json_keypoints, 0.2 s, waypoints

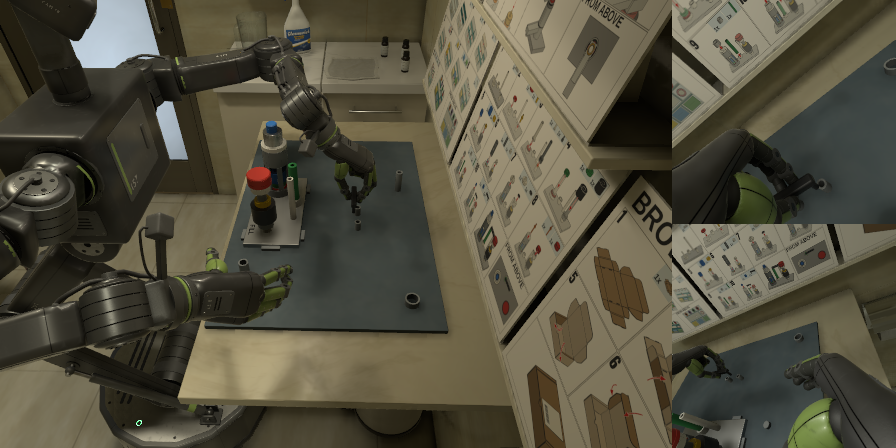R 370 -280 180, -1 89 -45, 96 -11 -25, 96, tips 15 -12 123, 21 106 124, 4 106 125, -13 107 122, -28 104 102. L 537 13 87, 1 0 -100, -100 1 -1, 7, tips 15 -35 124, 24 -57 126, 7 -57 125, -10 -40 59, -21 -40 54. Base. Camera 516 -736 674, -2 74 -67, 100 2 0
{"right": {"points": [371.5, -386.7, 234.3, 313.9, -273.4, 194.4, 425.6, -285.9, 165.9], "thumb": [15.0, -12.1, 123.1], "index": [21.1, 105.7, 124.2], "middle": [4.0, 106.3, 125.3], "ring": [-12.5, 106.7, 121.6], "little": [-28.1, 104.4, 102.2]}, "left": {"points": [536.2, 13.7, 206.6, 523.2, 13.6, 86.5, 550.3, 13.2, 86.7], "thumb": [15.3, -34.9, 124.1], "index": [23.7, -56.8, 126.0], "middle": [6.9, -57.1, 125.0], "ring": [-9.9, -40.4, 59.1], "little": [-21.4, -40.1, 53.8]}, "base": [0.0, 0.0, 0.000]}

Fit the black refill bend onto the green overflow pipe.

{"right": {"points": [371.3, -386.6, 234.3, 313.8, -273.2, 194.4, 425.5, -285.8, 166.0], "thumb": [14.9, -12.0, 123.1]}, "left": {"points": [504.6, 19.1, 237.6, 494.9, 19.1, 117.5, 514.9, 18.9, 117.6], "thumb": [17.0, -49.8, 119.0], "index": [21.9, -48.1, 123.0], "middle": [6.3, -50.7, 122.0], "ring": [-9.9, -41.2, 57.5], "little": [-21.2, -40.9, 52.8]}, "base": [0.0, -0.2, 0.000]}
